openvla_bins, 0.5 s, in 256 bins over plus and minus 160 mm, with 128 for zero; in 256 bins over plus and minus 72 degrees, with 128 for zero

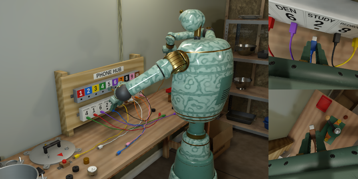R 292 -266 2142, -2 73 68, 100 -4 8, 14. L -153 137 1756, -39 72 57, 64 -23 74, 14. Base. Camera 818, -2 -95 -32

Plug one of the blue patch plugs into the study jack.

128 128 128 128 128 128 0 121 127 134 129 128 128 0 128 128 128
